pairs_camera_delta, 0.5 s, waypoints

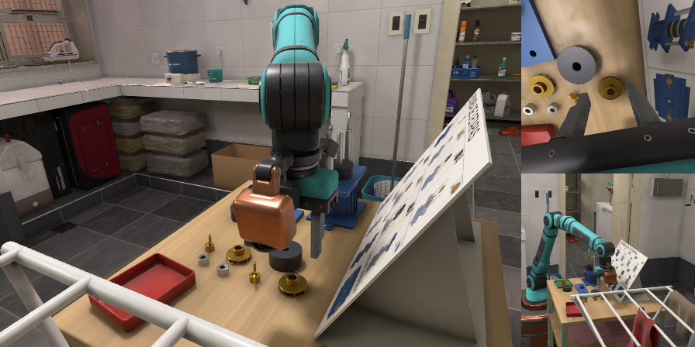R 55 107 541, 5 93 36, 88 14 -46, 51. Camera 1170, -5 -93 -36

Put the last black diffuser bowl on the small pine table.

position x=+70 y=-172 z=+100 grip=+25
